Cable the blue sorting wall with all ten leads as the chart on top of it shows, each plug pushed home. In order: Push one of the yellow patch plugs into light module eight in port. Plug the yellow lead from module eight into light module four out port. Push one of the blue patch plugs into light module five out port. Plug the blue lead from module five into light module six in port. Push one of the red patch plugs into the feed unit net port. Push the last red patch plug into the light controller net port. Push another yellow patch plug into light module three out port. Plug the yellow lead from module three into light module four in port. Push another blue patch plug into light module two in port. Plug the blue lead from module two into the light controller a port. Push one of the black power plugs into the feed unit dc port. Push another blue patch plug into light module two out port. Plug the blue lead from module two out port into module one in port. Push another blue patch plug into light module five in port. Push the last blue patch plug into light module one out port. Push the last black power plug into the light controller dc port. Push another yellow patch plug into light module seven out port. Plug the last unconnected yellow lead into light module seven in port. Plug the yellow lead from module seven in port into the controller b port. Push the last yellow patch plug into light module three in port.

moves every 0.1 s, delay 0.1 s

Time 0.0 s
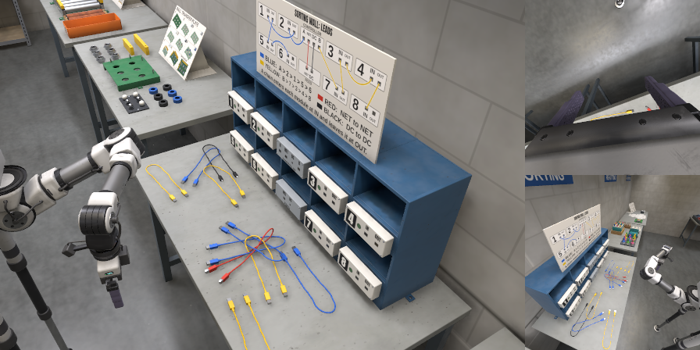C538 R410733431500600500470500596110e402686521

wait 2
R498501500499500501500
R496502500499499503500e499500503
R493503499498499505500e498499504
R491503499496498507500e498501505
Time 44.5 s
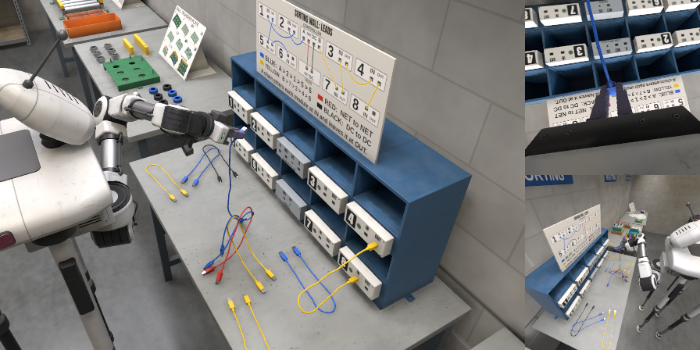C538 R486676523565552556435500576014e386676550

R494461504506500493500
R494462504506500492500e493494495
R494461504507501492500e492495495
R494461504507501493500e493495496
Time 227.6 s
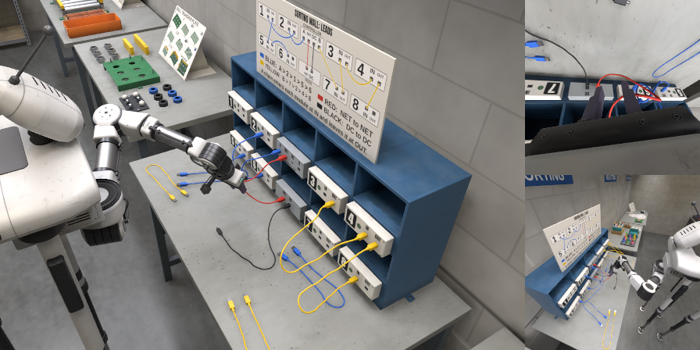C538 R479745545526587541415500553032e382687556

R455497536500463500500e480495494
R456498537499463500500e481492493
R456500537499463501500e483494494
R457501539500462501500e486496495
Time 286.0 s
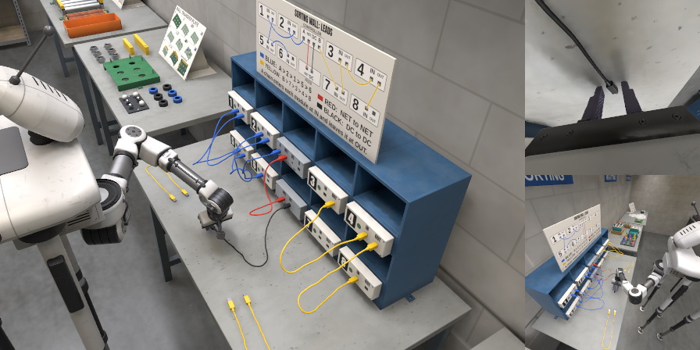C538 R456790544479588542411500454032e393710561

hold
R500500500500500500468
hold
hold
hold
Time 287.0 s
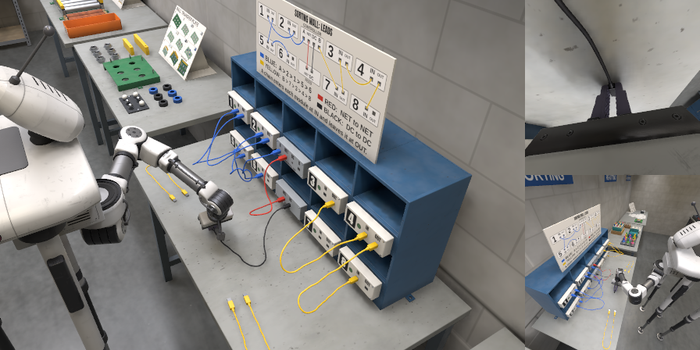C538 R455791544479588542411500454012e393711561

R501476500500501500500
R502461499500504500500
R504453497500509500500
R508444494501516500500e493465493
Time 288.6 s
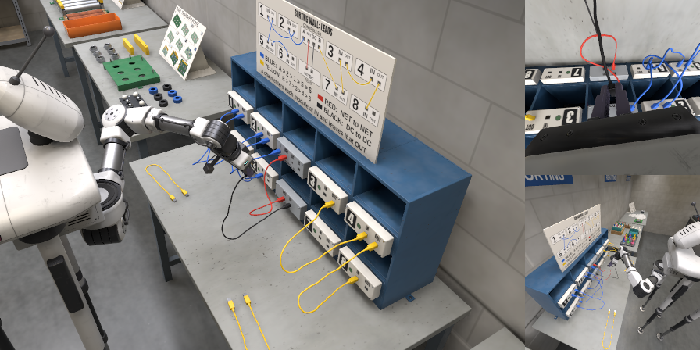C538 R493724538538587532435500576012e389688557

R546506523501514499500e526513503
R538506521501507499500
R533504518501504500500
R526503515
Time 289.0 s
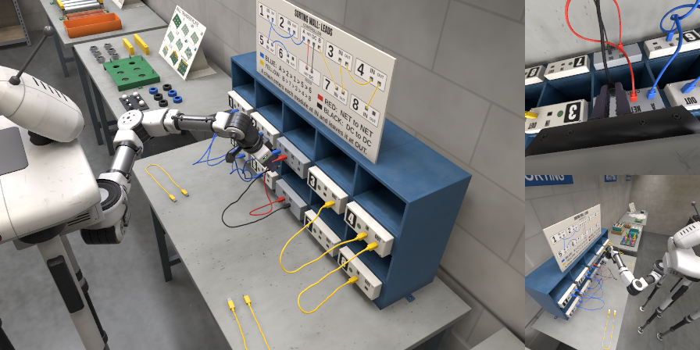C538 R511726547544586525450500586012e400694558

R519502511500500500500
R511501507
R505500503
hold
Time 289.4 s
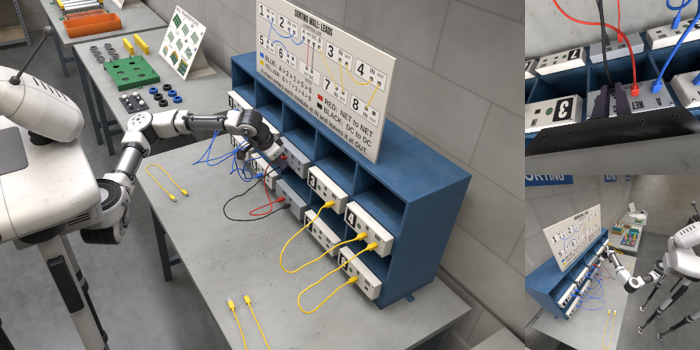C538 R518727551544586525450500587012e407696558

R500500500
hold
hold
hold
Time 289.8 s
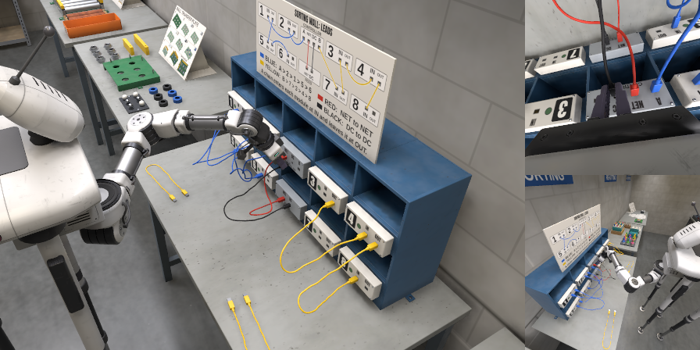C538 R518727551544586525450500587012e407696558

R500500500499500503500
R500501499498501505500
R503500500498501504500e508494497
R505500502
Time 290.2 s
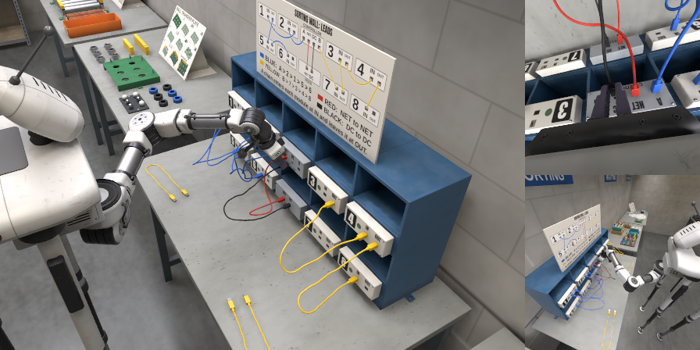C538 R519727551540589523451500587012e408695558

R505500503
R505501503
R506501503
R507501504
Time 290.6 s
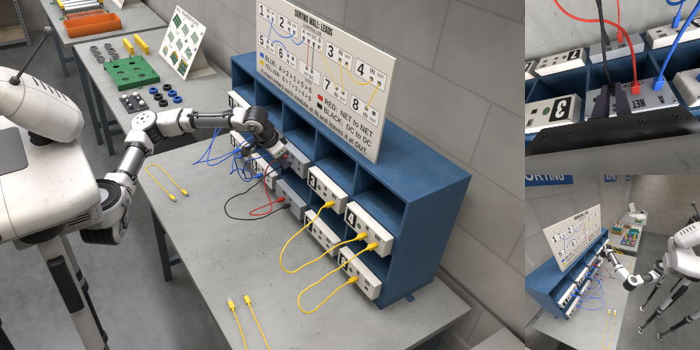C538 R521727552540589523451500587012e410694557

R508502505
R508502505501500499500
R509502505
R509503505501500498500
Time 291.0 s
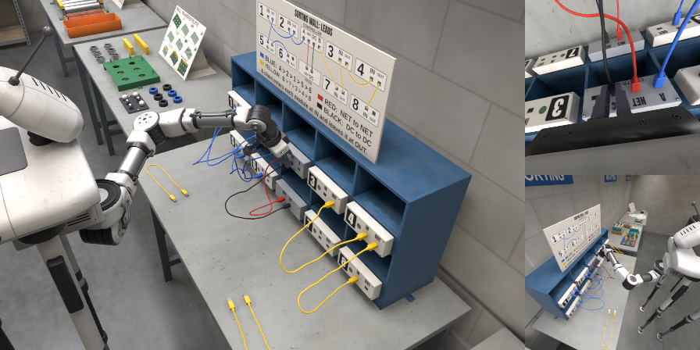C538 R522727553540589523451499587012e412694557

R510503506
R511503507
hold
hold
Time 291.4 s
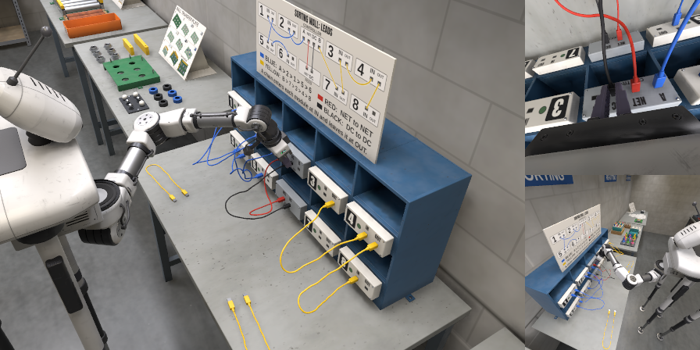C538 R522727553539589523451499587012e413695557

R507503504
R504502502501500498500
R501502501
R498501499500500499500
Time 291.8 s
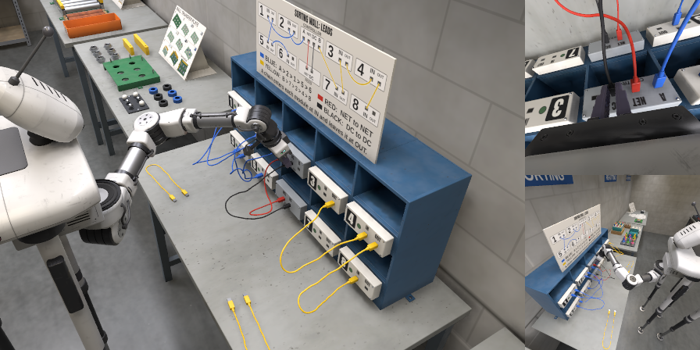C538 R522727553539589523451499587012e413695557

R498501499
hold
hold
R500499500500500500500
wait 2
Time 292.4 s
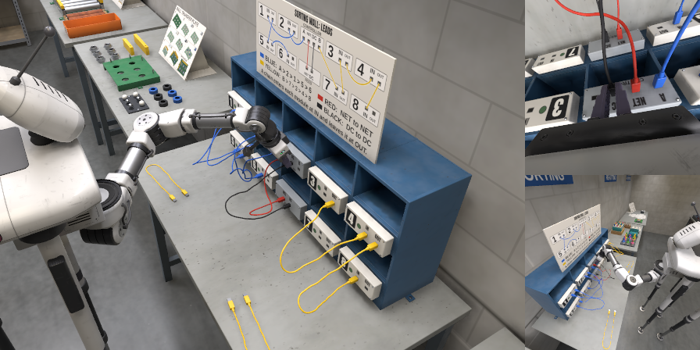C538 R522727553541588523451500587012e412695557

hold
R499500500500500500516
hold
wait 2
R498497498
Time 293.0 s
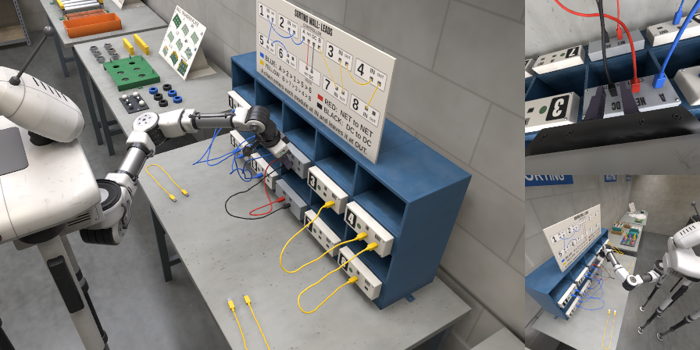C538 R522727553541588523451500587028e412695557

R492490495500500501500
R484484491
R473482485
R462485482500502500504e468491502
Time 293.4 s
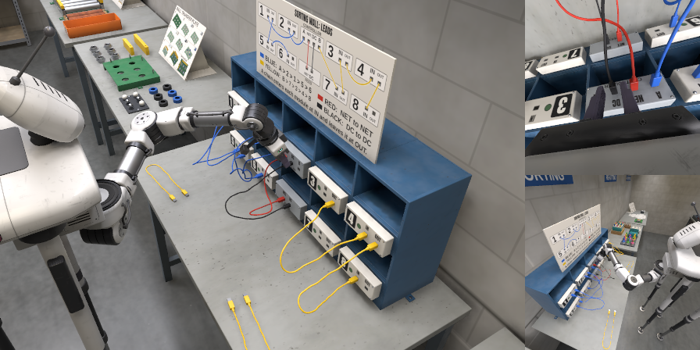C538 R519723551540589523451499587028e410694557

R450489485500506500500e453498504
R441494491500511499500e441511505
R436500500500517499500e432526504
R435503508500521498500e430534499
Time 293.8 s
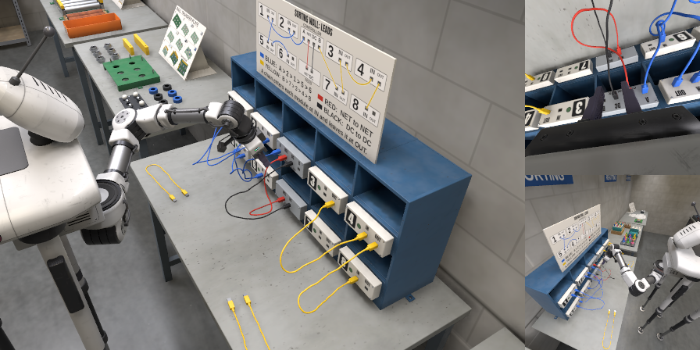C538 R500719545542588520458499591032e393693558

R436505512500523498500
R436507513500523498500
R437511515500523499500
R439516519500524500500e452546481
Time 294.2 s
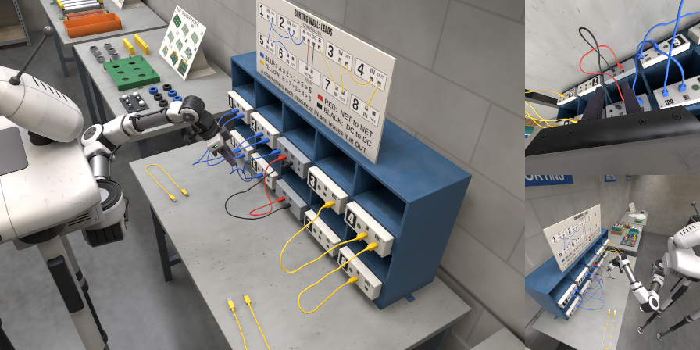C538 R475720549549587507486500599032e365709556

R443522523500524500500e460543479
R446527527500524500500e468541479
R449530529500524500500e475537480
R450532529500524501500e480528482
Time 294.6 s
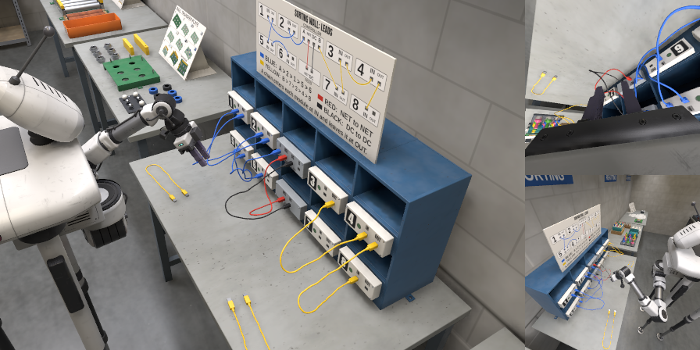C538 R452728557549587491519500598032e348727548

R451533529501524501500e479510483
R452533530501523501500e477496484
R454534530501522501500e476484485
R457539529501521501500e483481490
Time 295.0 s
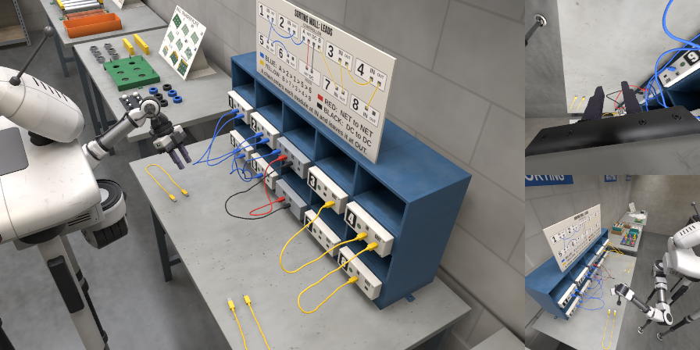C538 R432741569543587475550500587032e339734541

R463545528501520500500e490488494
R471551526500518500500e500504499
R479554523500515500500e508517503
R486554518500512500500e510522503
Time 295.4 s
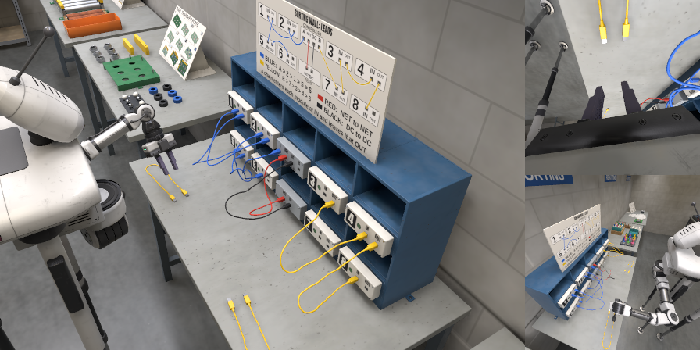C538 R417758580535587464572500570032e335730538

R492549512501508500500e507518501
R497540506501505500500
R500528501
R501518499
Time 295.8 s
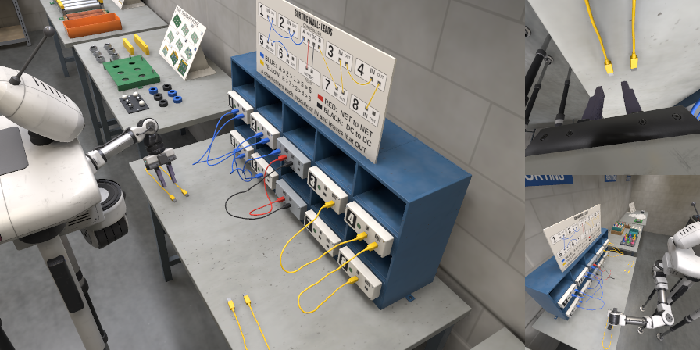C538 R412778586530586460580500560032e338737539

R501509499
R501504500
hold
R500501500
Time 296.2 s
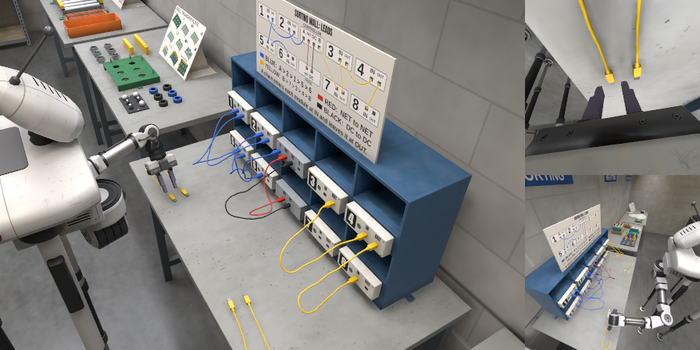C538 R413783585530587460580500559032e339740538

hold
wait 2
R501507496
R502514493499500500500
R502517493
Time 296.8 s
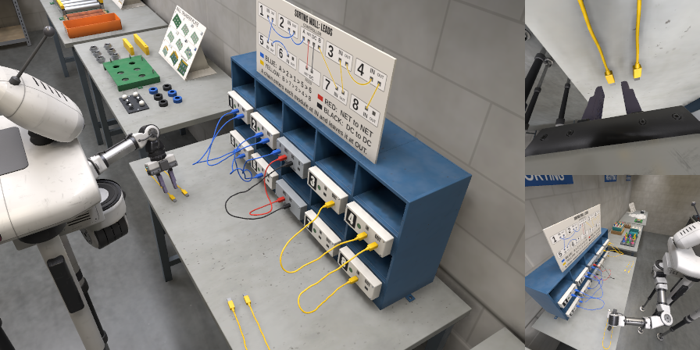C538 R413784585530587460580500560032e338741538

R501515497
R500513499
R500512499
hold
